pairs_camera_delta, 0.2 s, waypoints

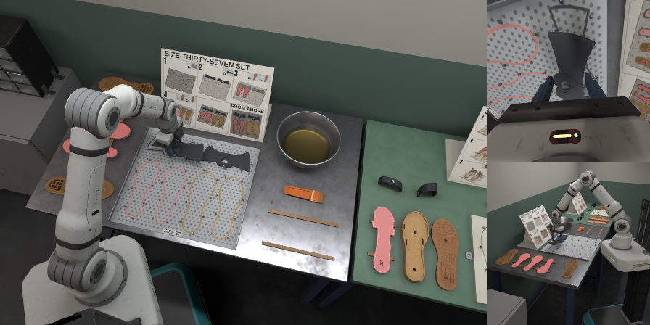R -259 -64 1390, 0 49 87, 36 -81 45, 62. Base. Camera 2105, 0 -48 -88

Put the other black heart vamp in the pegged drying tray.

position x=-32 y=-17 z=+22 rotation rx=+0.0 ry=-3.2 rz=-6.1 grip=-14 | base forward=+0 left=+0 turn_left=+0.0
